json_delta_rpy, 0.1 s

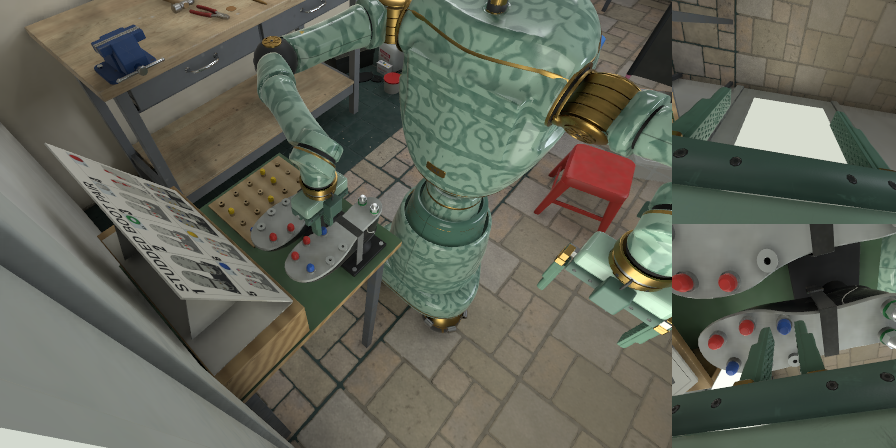R 514 -39 162, 0 0 -100, -100 -5 0, 24. L 407 412 307, 0 0 -100, 0 100 0, 110. Base. Camera 804 332 830, -38 -43 -82, -73 69 -2

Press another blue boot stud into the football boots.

{"right": {"position": {"x": -1.8, "y": -15.3, "z": 11.6}}}
